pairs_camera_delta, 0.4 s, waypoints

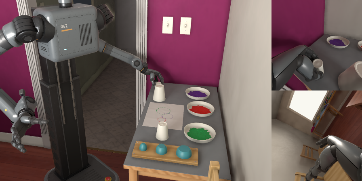R -377 153 972, 81 20 -55, -55 58 -60, 96, tips 17 -13 122, 29 106 123, 6 107 125, -18 107 121. L 157 -39 1833, 34 94 -2, -79 27 -56, 37, tips 17 -18 124, 26 -70 125, 6 -73 125, -13 -40 67. Base. Camera 813, 0 -90 -44

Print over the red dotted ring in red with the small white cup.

R: position x=+0 y=+0 z=+0 | L: position x=+0 y=-4 z=-2 grip=-17 thumb thumb_x=+0 thumb_y=-9 thumb_z=-1 index index_x=+0 index_y=+1 index_z=+0 middle middle_x=+0 middle_y=+5 middle_z=-1 ring ring_x=+0 ring_y=+0 ring_z=-3 | base forward=+0 left=+0 turn_left=+0.0
